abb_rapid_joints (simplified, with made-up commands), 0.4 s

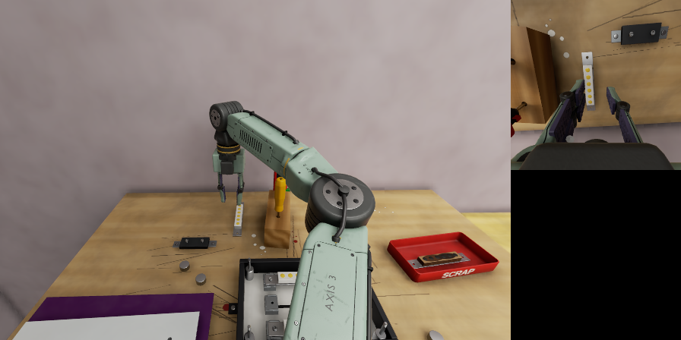R joints 29 105 -85 67 103 -101 -136, 834 63 103, -2 0 -100, 7 100 0, 36. Torso joints 617. Base. Camera 247 -1 513, 88 -1 -48, -1 -100 0
MoveAbsJ [29.0,105.5,-84.6,66.9,103.1,-101.4,-136.0], v10, fine, tool0;
g_MoveTo 36.5;
Set_torso [616.6];
Set_base [0.0,0.0,0.0];

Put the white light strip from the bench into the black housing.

MoveAbsJ [28.8,101.5,-86.8,64.6,99.2,-97.6,-142.3], v150, fine, tool0;
